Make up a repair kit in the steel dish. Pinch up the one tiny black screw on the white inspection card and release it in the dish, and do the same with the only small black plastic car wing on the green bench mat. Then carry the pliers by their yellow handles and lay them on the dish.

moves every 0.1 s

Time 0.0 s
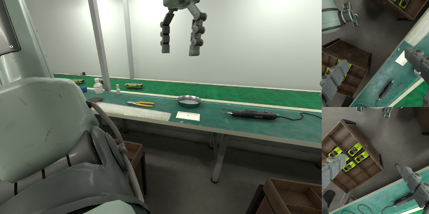C525 R584521293500600500451500587116e591474209 L514505348500600500451500587116e438469319

hold
R500503500 L500503500
R500510500e500509500 L500510500e500509500
R500518500e500518500 L500518500e500518500
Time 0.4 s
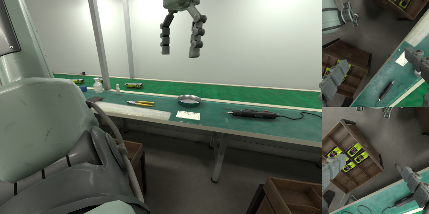C525 R584522293500600500451500587116e591473209 L515506348500600500451500587116e438468320

R500523500e501522500 L500523500e500522501
R500524500e502521500 L500524500e499521501
R500521500e501520500 L500521500e500520500
R500517500e499519500 L500516500e501519499
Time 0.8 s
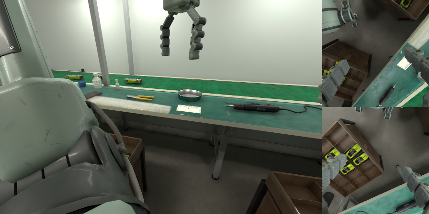C525 R584523293500600500451500587116e591473209 L515507348500600500451500587116e438469320

R500510500e497515501 L500510500e502515498
hold
hold
hold
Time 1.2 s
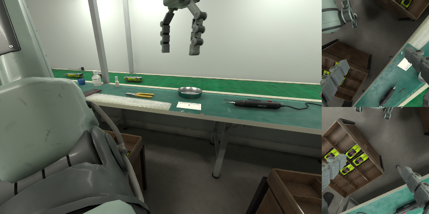C525 R584521293500600500451500587116e591474209 L515505348500600500451500587116e438469319

hold
hold
L503506508500497500460e502506510
L507514517500494500460e505511519
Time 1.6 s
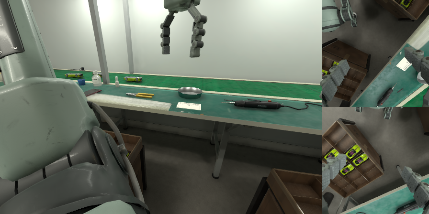C525 R584521293500600500451499587116e591474209 L516507351500600500448500586116e439470321

L511522526500490500460e510508519
L513526532500487500500e514504515
L515529536500486500500e517502514
L516531539501486499460e519502514
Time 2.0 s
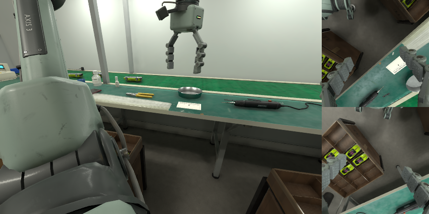C525 R584521293500600500451500587116e591474209 L521517363499600499435500576101e445472329

L516531538501485499460
L515530538501485500460
L515530539501485500460
L516531538501485499460
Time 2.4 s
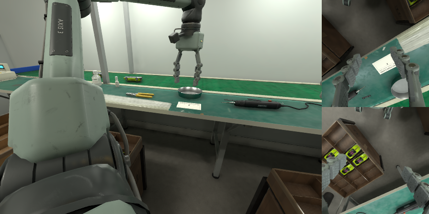C525 R584521293500600500451500587116e591474209 L528532382499600499417500556061e456474336

L516531538501485499460
L516530539501486499464
L517530539501486499500
L516531537501485500500e528520520
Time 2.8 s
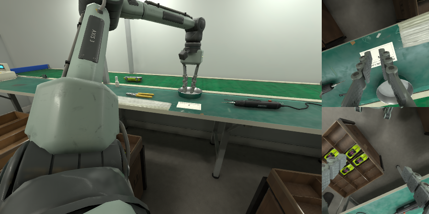C525 R584521293500600500451500587116e591474209 L535546399499600499407500537018e469479344

L513534532501486500500e524520517
L510536526501487499500
L507530515502490499500
L503523506501494499500
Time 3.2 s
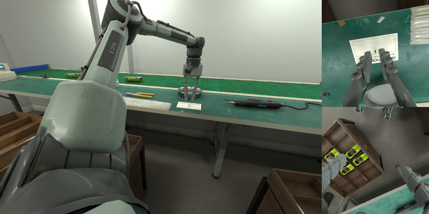C525 R584521293500600500451500587116e591474208 L539559408499600499402499521018e478487350

L501512501501497499500
hold
hold
L500500500
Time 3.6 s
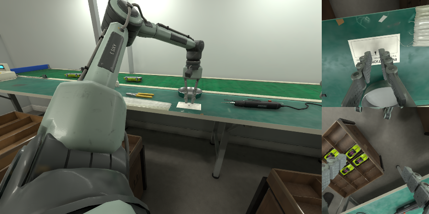C525 R584521293500600500451500587116e591474209 L539562409500600500402500518018e478488351

L500501500500501500500
L501503500500505500500
L501504500500509500500
L500505500
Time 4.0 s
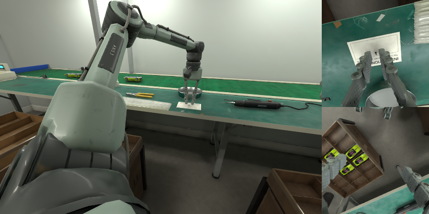C525 R584521293500600500451500587116e591474209 L539564409500600500404500526018e478488351

L500506500500502500500
L500506500
L500506500
L500505500
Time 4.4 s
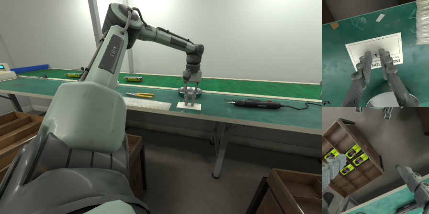C525 R584521293500600500451500587116e591474209 L539566409500600500404500527018e478489352

L500504500
L500500500
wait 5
L501501500
L501502501500500500491
L501503501500500500491
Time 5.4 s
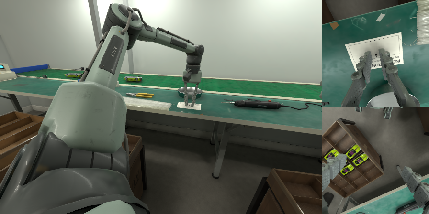C525 R584521293500600500451500587116e591474209 L540566409500600500404500527018e478490352

L500502500500500500491
hold
L500502501500500500492
L500502501500500500491
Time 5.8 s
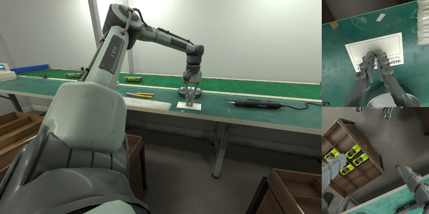C525 R584521293500600500451500587116e591474209 L540567409500600500404500527007e478490352

hold
L500501500
hold
L500497500
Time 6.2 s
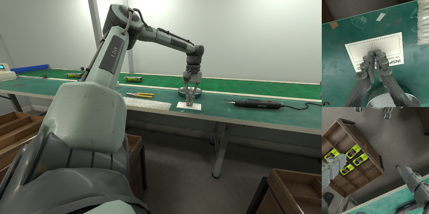C525 R584521293500600500451500587116e591474209 L540567409500600500404500527004e478490352

L500491500
L500483500
L500478500
L500481500
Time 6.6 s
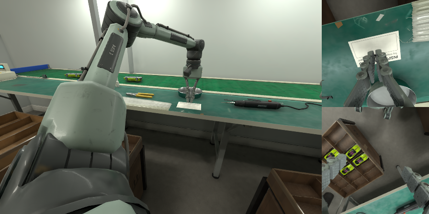C525 R584521293500600500451500587116e591474209 L540560409500600500404500527004e478488351

L500487500
L500493500
hold
hold
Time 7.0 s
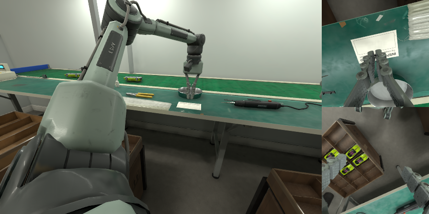C525 R584521293500600500451500587116e591474209 L540556409500600500404500527004e478487350

hold
L502495509501500500500
L503491521502500499500
L505491534505500498500
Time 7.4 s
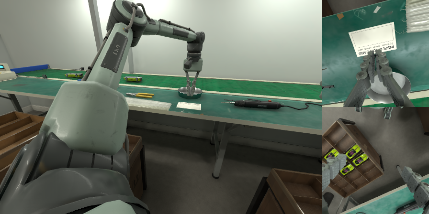C525 R584521293500600500451500587116e591474209 L540554415501600502404500527004e481488351

L507493543508500497500
L508497546509500496500
L507503545509500496500
L505509536507500498500
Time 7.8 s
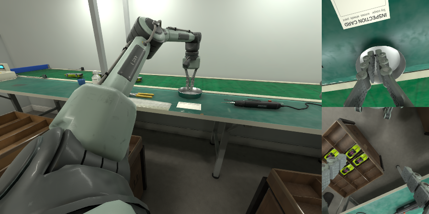C525 R584521293500600500451500587116e591474209 L543553432506599512404502527004e493496354

L504512523504500499500
L502507511
hold
L500500500501500500500
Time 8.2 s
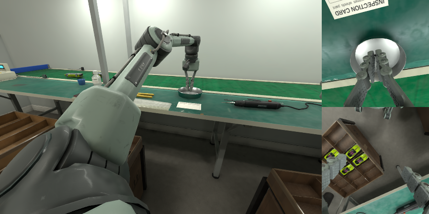C525 R584521293500600500451500587116e591474209 L544556438506599516404502527004e498501355

hold
hold
L501506505
L502512508
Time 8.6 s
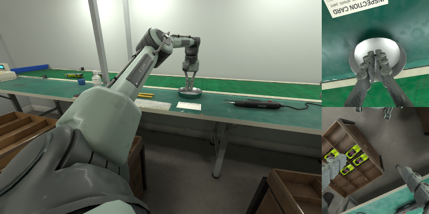C525 R584521293500600500451500587116e591474209 L544558440506599516404502527004e498502356

L502517507
L501516503
L500511500
L500507499500500500514
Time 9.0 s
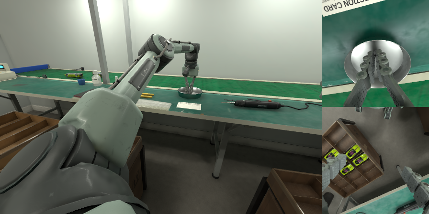C525 R584521293500600500451500587116e591474209 L545564441506599516404501527004e500506357

L500503500
hold
hold
hold
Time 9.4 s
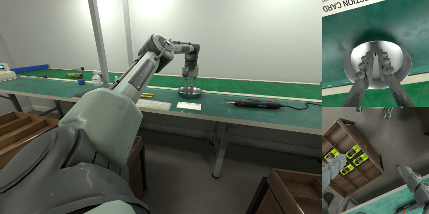C525 R584521293500600500451500587116e591474209 L545564441506599516404502527011e499506357

hold
hold
hold
L500490499
L501478498500500500540
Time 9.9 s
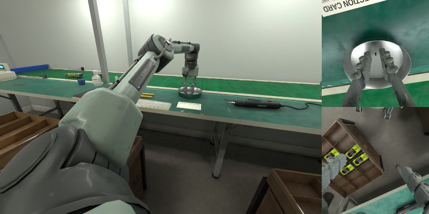C525 R584521293500600500451500587116e591474209 L545563441506599516404502527020e500506356

L507467496502500499540
L515465494503501499540
L530477491505502499540
L544493489508502498540
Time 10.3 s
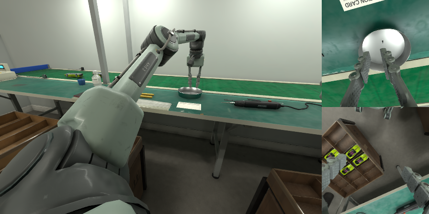C525 R584521293500600500451500587116e591474209 L552550438508598521404502529030e503500354

L549501488509502498539
L549501488509502497500
L550501487509503497500e514497493
L550501487509503497500e517500493
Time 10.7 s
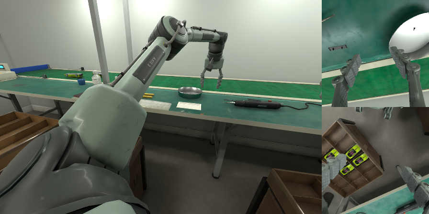C525 R584521293500600500451500587116e591474209 L571550433512594532405501532069e509497350

L551502487509503497500e520504493
L549503488509502497500e518511497
L542513490508502497500e513516501
L533523493507502497500e506517503
